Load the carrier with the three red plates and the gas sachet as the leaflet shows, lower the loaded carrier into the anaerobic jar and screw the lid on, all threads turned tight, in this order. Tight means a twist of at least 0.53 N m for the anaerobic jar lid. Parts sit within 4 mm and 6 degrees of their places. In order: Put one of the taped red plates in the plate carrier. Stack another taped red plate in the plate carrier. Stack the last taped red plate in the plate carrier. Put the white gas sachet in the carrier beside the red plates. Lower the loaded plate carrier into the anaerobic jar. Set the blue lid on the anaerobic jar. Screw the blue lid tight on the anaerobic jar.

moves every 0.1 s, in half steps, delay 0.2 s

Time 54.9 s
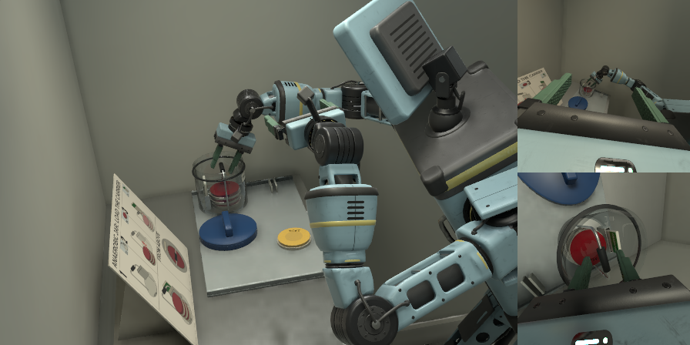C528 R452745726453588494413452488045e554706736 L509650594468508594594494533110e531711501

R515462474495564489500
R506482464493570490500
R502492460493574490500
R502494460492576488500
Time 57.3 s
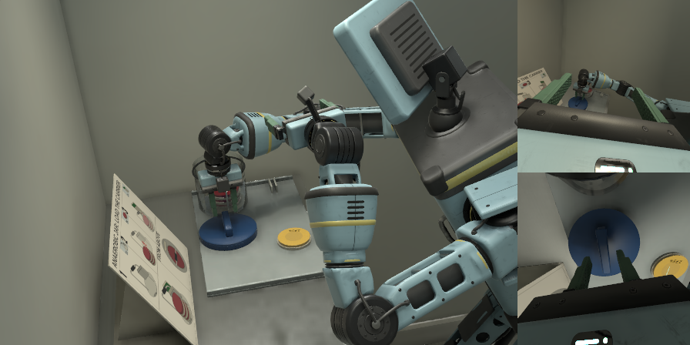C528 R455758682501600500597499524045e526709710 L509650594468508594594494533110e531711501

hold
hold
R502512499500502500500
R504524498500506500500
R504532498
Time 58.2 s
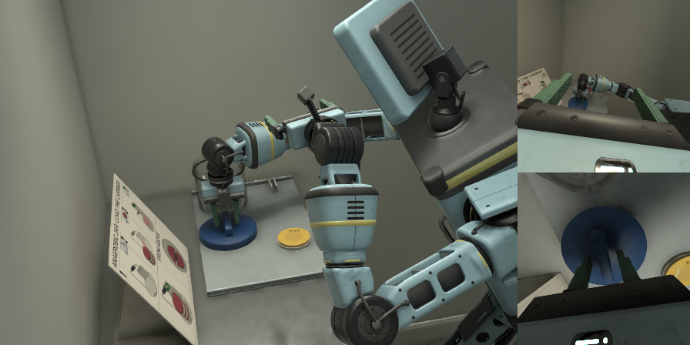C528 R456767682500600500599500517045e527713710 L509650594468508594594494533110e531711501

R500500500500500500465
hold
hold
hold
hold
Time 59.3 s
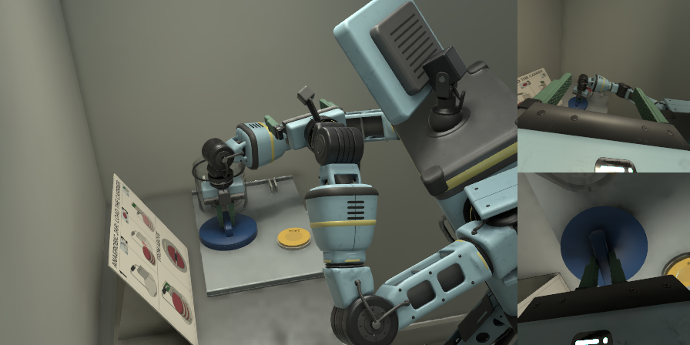C528 R456767682500600500598500518020e528714710 L509650594468508594594494533110e531711501

R500430496500454500500
R500420496500446500500
R500420496500446500500
R499420494500446500500
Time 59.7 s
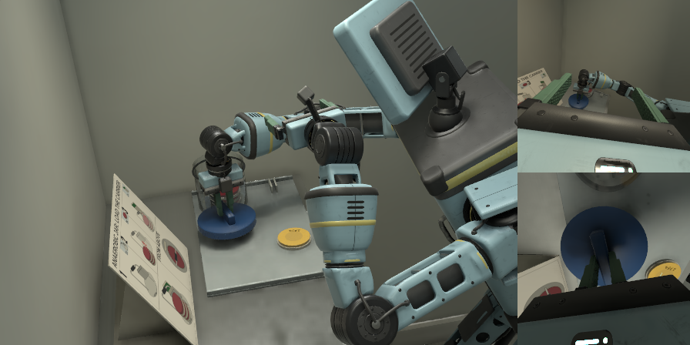C528 R456757681500600500592500539020e527710710 L509650594468508594594494533110e531711501

R499418494500444500500
R501422497500444500500
R504428505500444500500
R510446526500444500500
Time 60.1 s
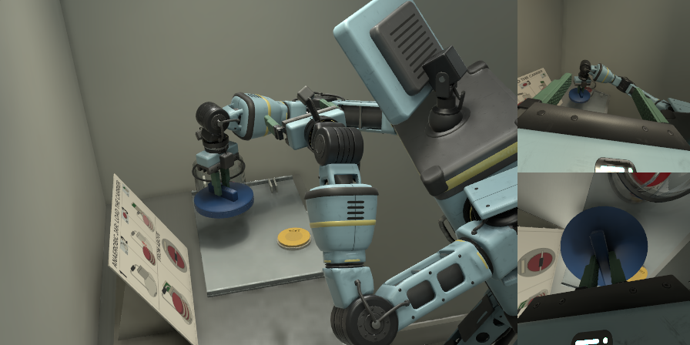C528 R456738680500600500564500577020e525701710 L509650594468508594594494533110e531711501

R514464551502444499500e523466531
R520486574500444500500e531474545
R523496586500444500500e540486550
R525502590499446498500e540498546
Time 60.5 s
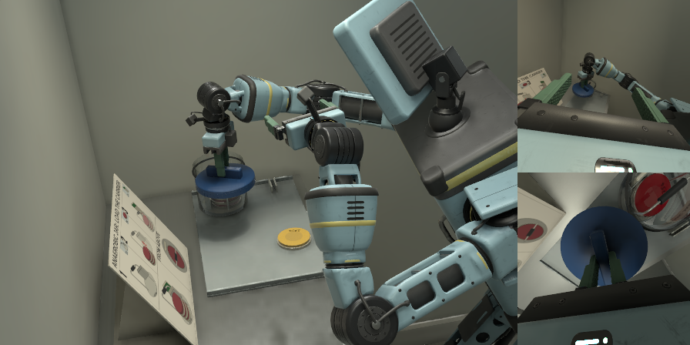C528 R458729686500600500532500595020e527694713 L509650594468508594594493533110e531711501

R523500582500450500500
R517500562500462500500
R512500541502474499500
R506500519
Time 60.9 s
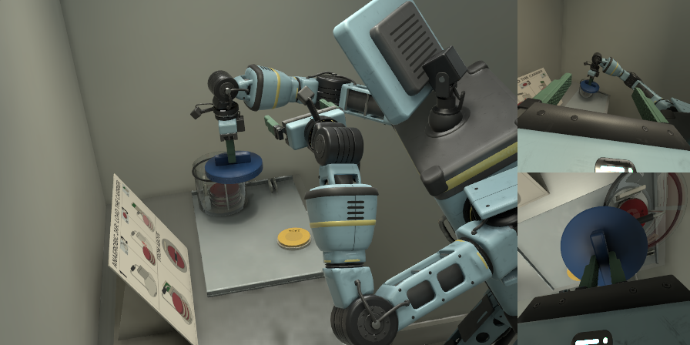C528 R463728706500600500489500599020e535693723 L509650594468508594594494533110e531711501

hold
R500498500500500500500
hold
R499498498500498500500
R496498502500488500500
R494498505500474500500
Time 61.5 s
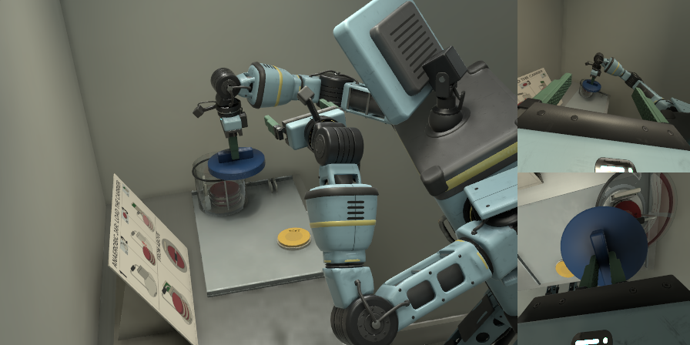C528 R464728710500600500481500598020e537693725 L509650594468508594594494533110e531711501

R490498511500452500500
R485498515500430500500
R482498519500414500500
R481498522500404500500
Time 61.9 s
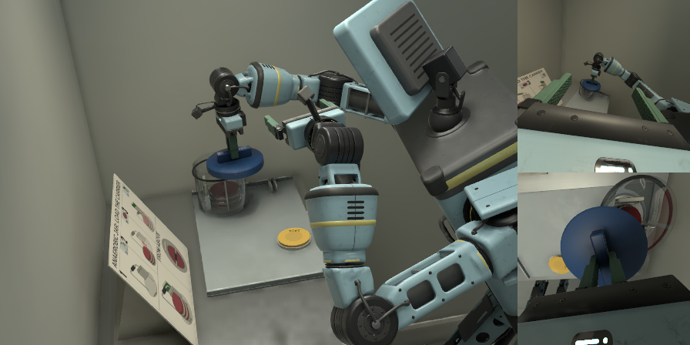C528 R463728711500600500461500592020e536693724 L509650594468508594594494533110e531711501

R480498524500402500500
R479500522500402500500
R479500522500400500500
R481498522501400502500
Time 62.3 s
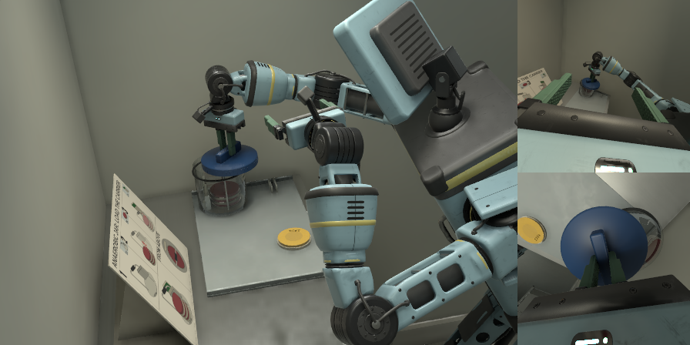C528 R459728715500600500412500547020e533691721 L509650594468508594594494533110e531711501

R481496522501402502500
R481498522502404499500
R481498522502406499500
R481500522502410499500
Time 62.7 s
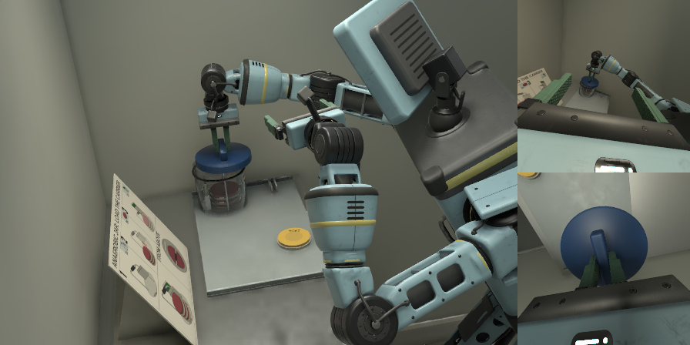C528 R455728720500600499403500476020e530690717 L509650594468508594594494533110e531711501

R486502517500428500500
R490506511500448500500
R494512507501472502500
R498516501503490501500
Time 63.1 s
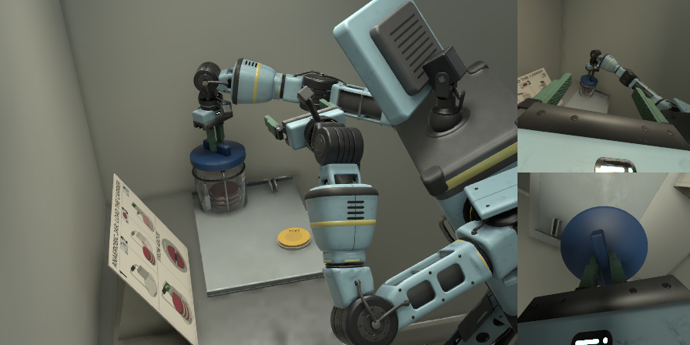C528 R451729724500600500432500427020e525687710 L509650594468508594594494533110e531711501

R500518500500498500500
R500516500
R500514500500500500500
R498514501
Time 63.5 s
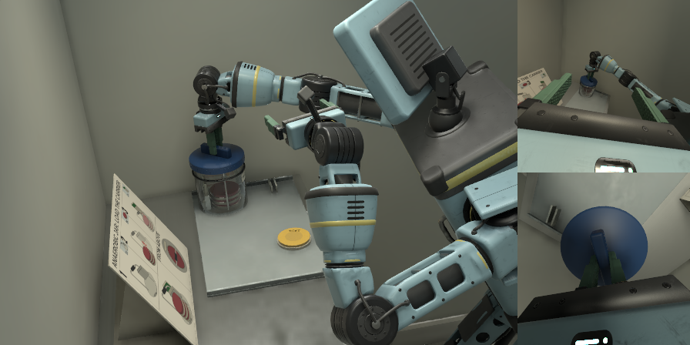C528 R450732725500600500446500416020e525689710 L509650594468508594594494533110e531711501

hold
R501504502
hold
hold
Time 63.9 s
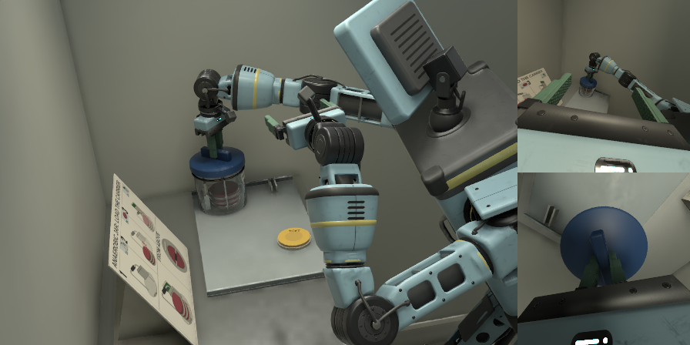C528 R450734725500600500446500416020e525690710 L509650594468508594594494533110e531711501

hold
hold
hold
hold
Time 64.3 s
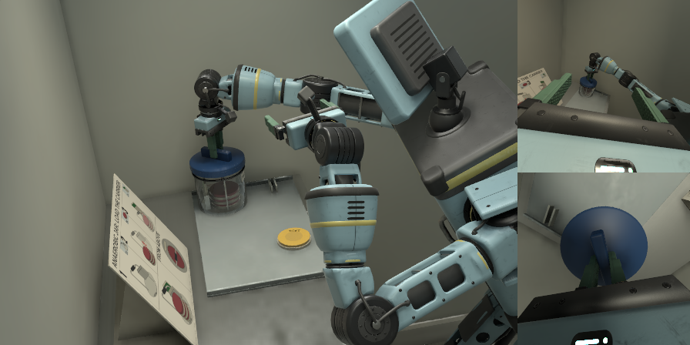C528 R450734725499600500447499416020e525690711 L509650594468508594594494533110e531711501

hold
hold
hold
hold
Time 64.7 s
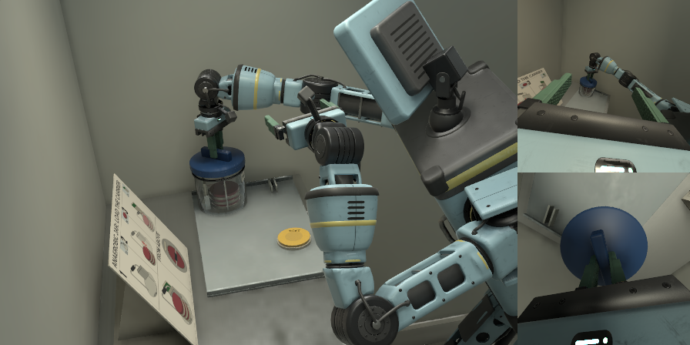C528 R450734725499600500447499416020e525690711 L509650594468508594594494533110e531711501

hold
hold
hold
hold
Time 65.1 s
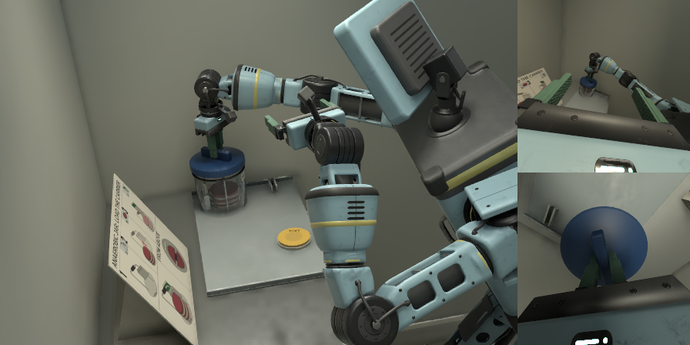C528 R450734725499600500447499416020e525690711 L509650594468508594594494533110e531711501

R499506503499518498500
R499510503499542498500
R501512502499562498500
R501512502500574500500
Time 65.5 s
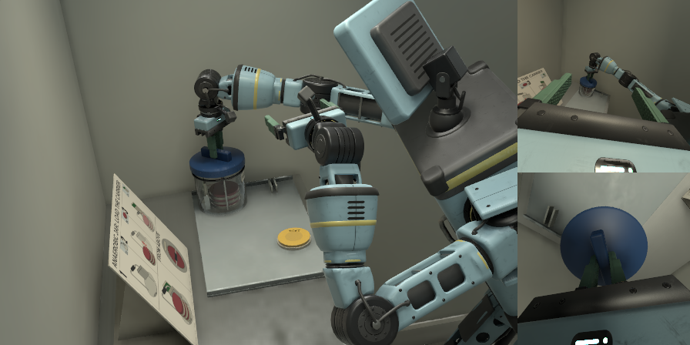C528 R450734725499600500445499416020e525690710 L509650594468508594594494533110e531711501

R501512502500580500500
R502512504500582500500
R503512503500582500500
R503512503498580501500
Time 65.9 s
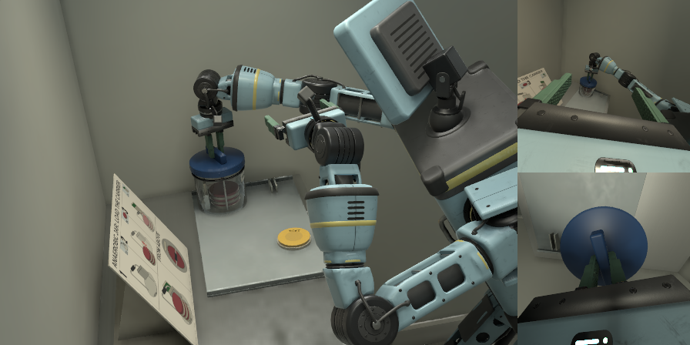C528 R450734725499600500410500456020e525690710 L509650594468508594594494533110e531711501

R501512502498580501500
R501512502497582499500
R503512501497582499500
R503512501498580501500
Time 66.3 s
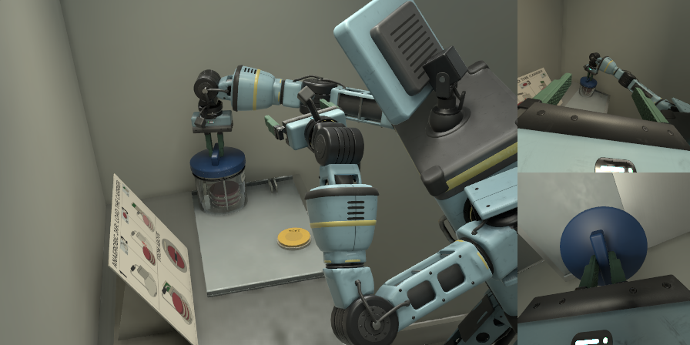C528 R450735725499600500401499513020e525690710 L509650594468508594594494533110e531711501

R503514501498580501500
R503512501500582500500
R502512499499582498500
R500512500500580500500
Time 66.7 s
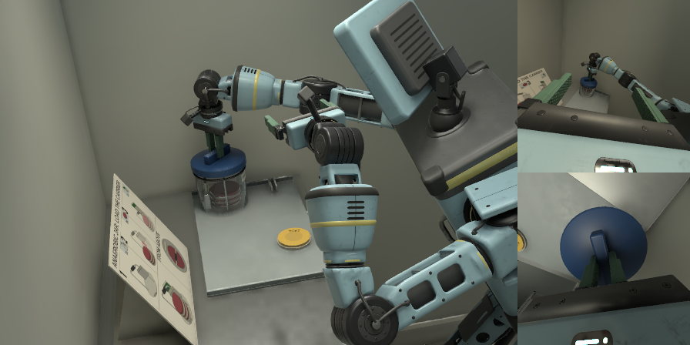C528 R450735725499600500425499566020e525691710 L509650594468508594594494533110e531711501

R500512500498580501500
R501512497498582501500
R501512497500582500500
R499510498500580500500
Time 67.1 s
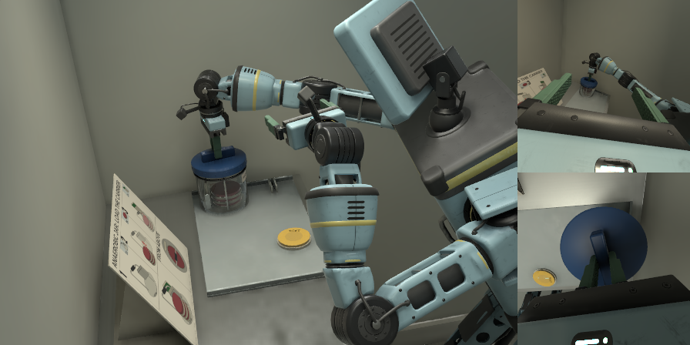C528 R450735725500600500468500595020e525691710 L509650594468508594594494533110e531711501

R499512498500580500500
R498512496498580501500
R498512496498580501500
R498512496498580501500
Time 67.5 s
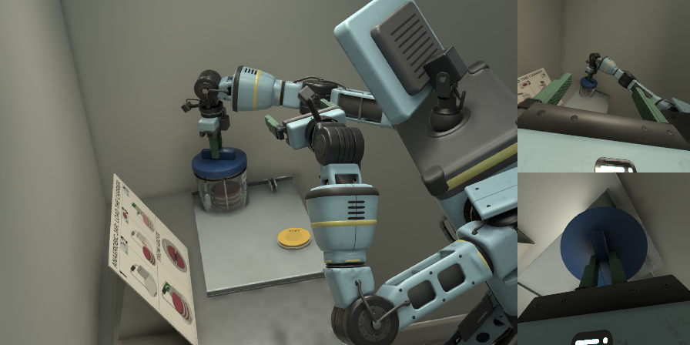C528 R450735726500600500534500594020e525691710 L509650594468508594594494533110e531711501

R496512495498582501500
R496512495498582501500
R497512497498580501500
R497512497498580501500
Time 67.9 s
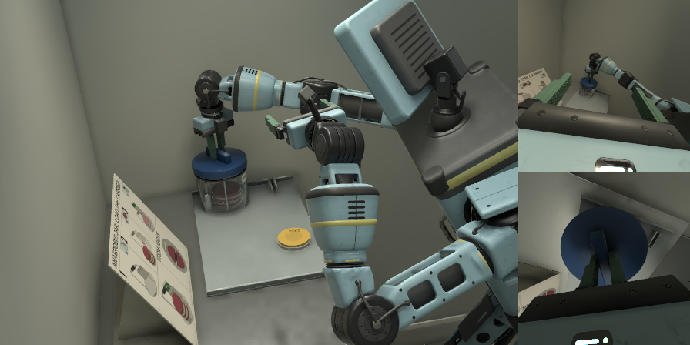C528 R451735726500600500580500559020e525692710 L509650594468508594594494533110e531711501

R497512497498580501500
R495512498498580501500
R495512498498580501500
R496512500498582501500
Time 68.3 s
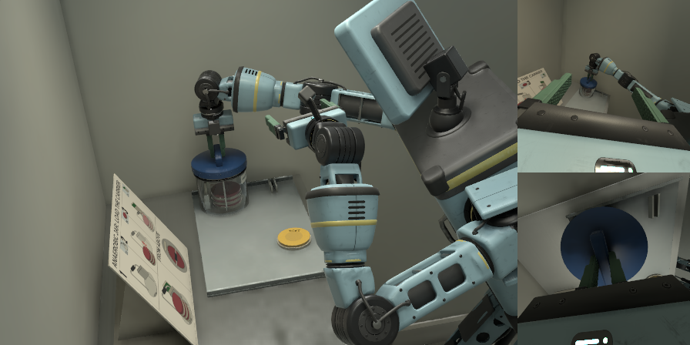C528 R451735725500600500600500505020e525692710 L509650594468508594594494533110e531711501

R496512500498582501500
R496512500501580502500
R496512500501578502500
R496512502500572500500
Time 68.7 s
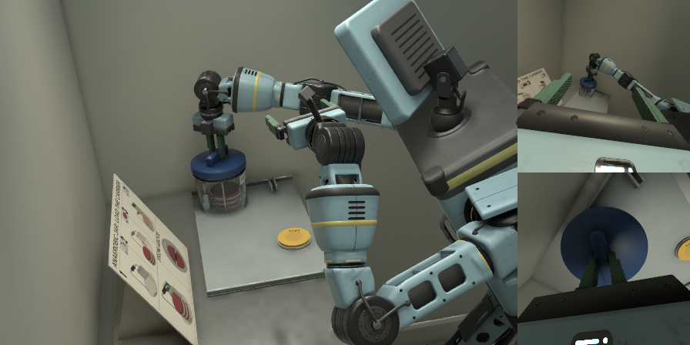C528 R450735725500600500585500448020e524692709 L509650594468508594594494533110e531711501

R496512502500556500500
R496512502501530502500
hold
hold
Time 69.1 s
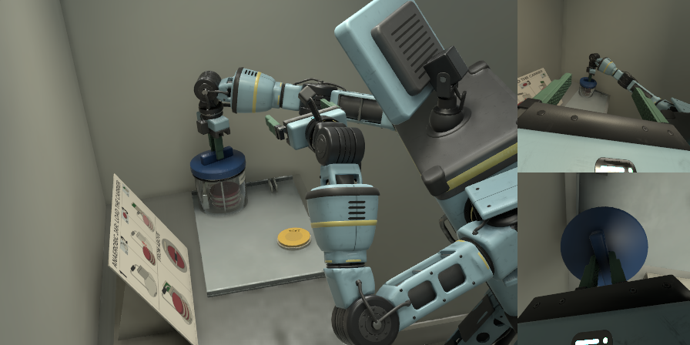C528 R450735725500600500550500413020e524692709 L509650594468508594594494533110e531711501

hold
R496508502
R497504503500502500530
hold
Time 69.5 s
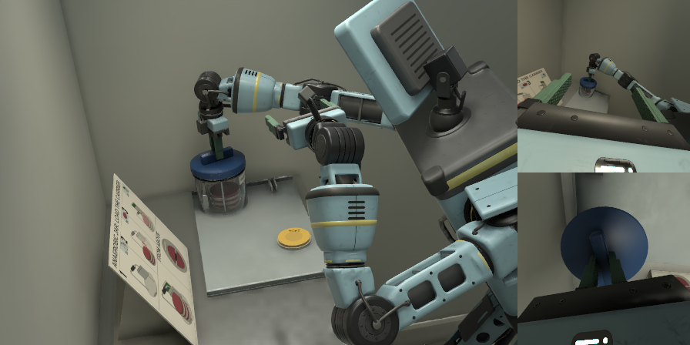C528 R450735725500600500547500412020e525693710 L509650594468508594594494533110e531711501

R496502502
hold
R500496500500500500540
R500482500500500500540
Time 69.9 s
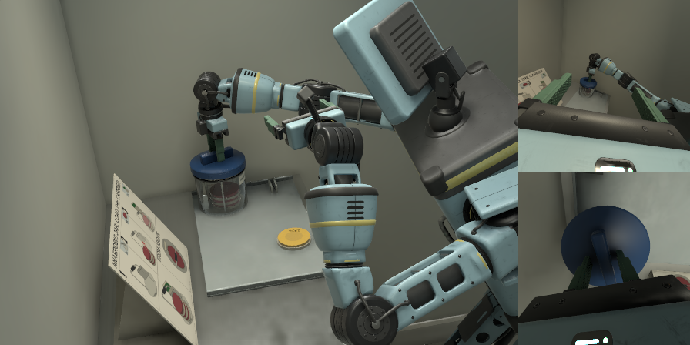C528 R450736725500600500546500411045e524693709 L509650594468508594594494533110e531711501

R500468500500494500540
R500468500500474500532
R500478500500448500500
R500488500500418500500
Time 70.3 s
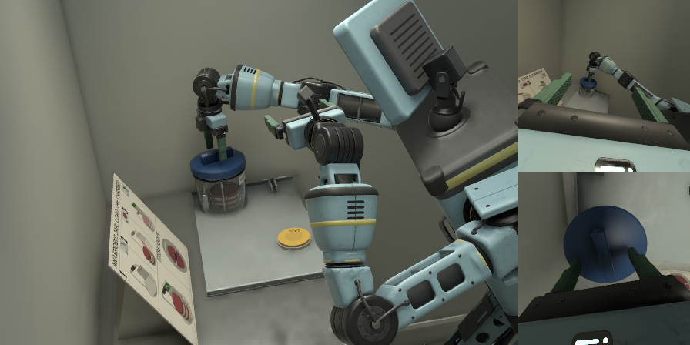C528 R450733725500600500547500412085e524690708 L509650594468508594594494533110e531711501

R500498500500396500500
R500500500502388499500
R500500500502386499500
R500500500500386500500
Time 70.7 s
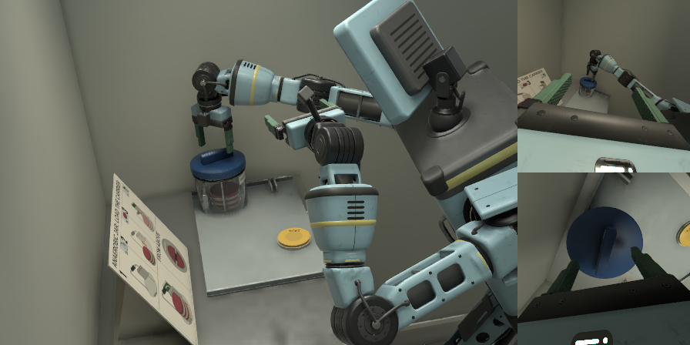C528 R450729725500600500587500451102e524688708 L509650594468508594594494533110e531711501

R501500502500386500500
R501500502500384500500
R500500500500384500500
R499500498502386499500
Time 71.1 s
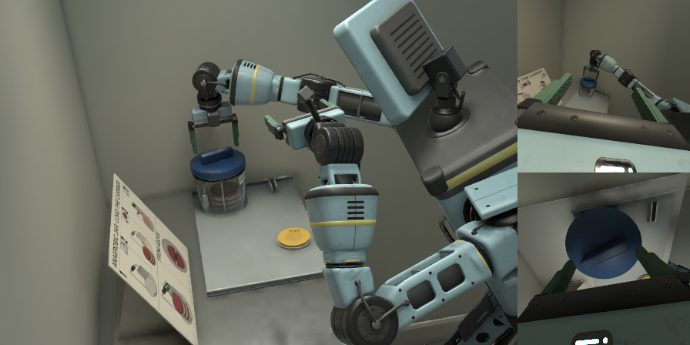C528 R450729725500600500597500523109e524688708 L509650594468508594594494533110e531711501

R500500500502386499500
R500500500500386500500
R498502501500386500500
R500502500502384499500
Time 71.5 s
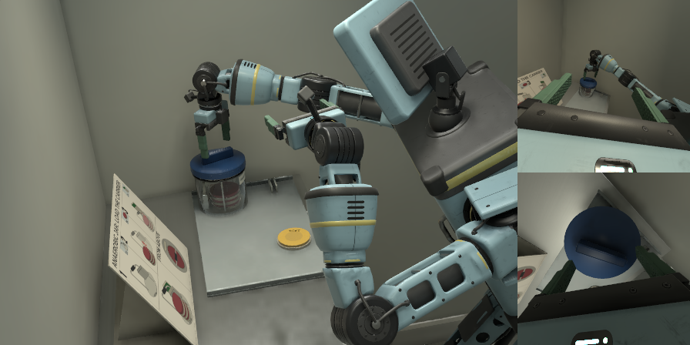C528 R450729725500600500547500588109e524688709 L509650594468508594594494533110e531711501

R500500500501384497500
R500500500499386498500
R499500498500386500500
R501500502500386500500
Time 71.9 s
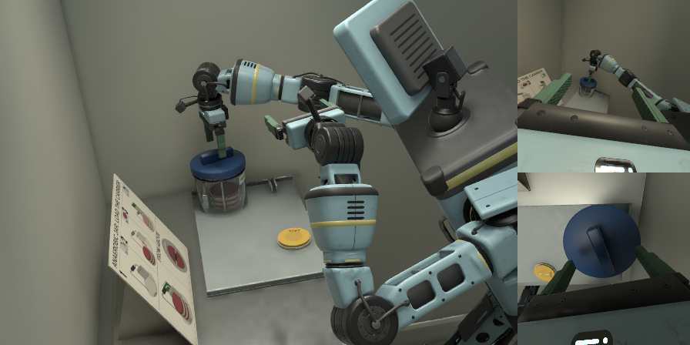C528 R450729725500600500454500589109e524687708 L509650594468508594594494533110e531711501

R501500502502386499500
R499500498500384500500
R500500500500388500500
R500500500500410500500
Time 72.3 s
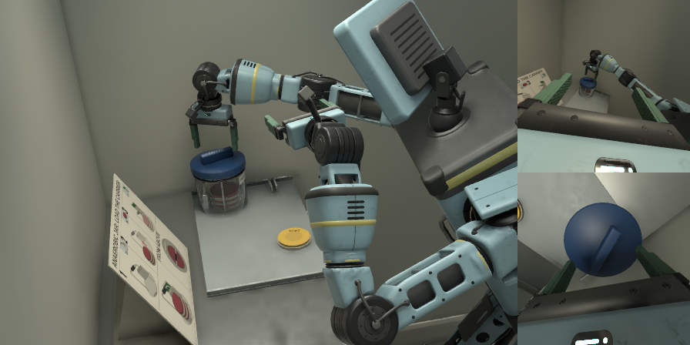C528 R450729725500600500403500524109e524687709 L509650594468508594594494533110e531711501

R500500500502436499500
R500500500502466499500
R500500500500488500500
R500500500
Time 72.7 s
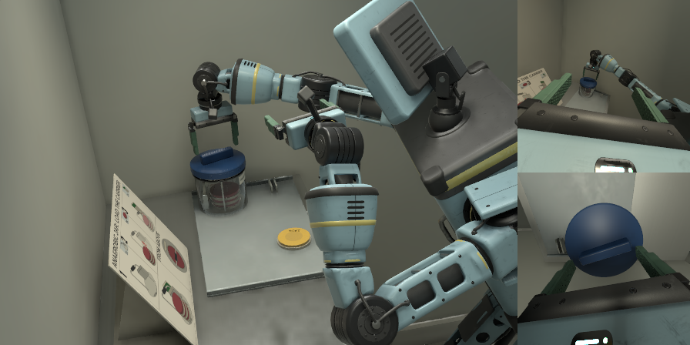C528 R450729725500600500407499463109e524687709 L509650594468508594594494533110e531711501

hold
hold
R500508496
R501518493501500497500
